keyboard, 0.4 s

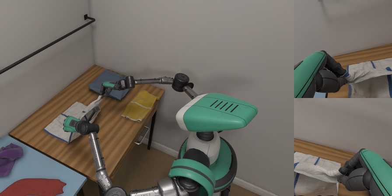R -203 912 982, -44 88 -18, -77 -26 58, 0, tips 15 45 124, 22 52 126, 3 46 124, -12 47 121, -28 49 109. L -316 909 743, -16 86 48, 93 29 -21, 0, tips 13 -47 123, 22 -52 126, 5 -52 126, -12 -47 122, -28 -49 109. Base. Camera 1952, 6 67 74, 100 -9 0

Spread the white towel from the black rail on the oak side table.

R> d36 f38 s16 i5 q3 l4 L> d35 f38 s15 k7 e4 j1
